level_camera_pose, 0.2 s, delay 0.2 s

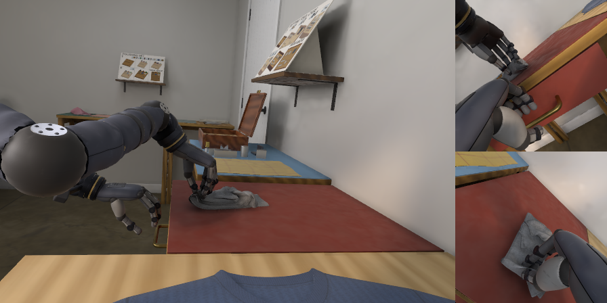R -52 234 729, 9 100 3, 95 -9 29, 0, tips 15 38 125, 22 52 126, 6 54 125, -13 48 122, -27 49 109. L -175 317 685, 49 87 8, -85 50 -14, 26, tips 15 -26 124, 21 -67 125, 4 -68 125, -12 -68 122, -27 -70 109. Base. Camera 1067, 1 17 99, 100 -8 0
R487559432509600503595491529000t500500500i500500500m500500500r500500500l500500500 L456579421549587508415550486026t500500500i500500500m500500500r500500500l500500500 B500500500

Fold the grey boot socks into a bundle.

R495548435508600502595491529000t505542477i496476488m500489494r500499499 Lr500499500
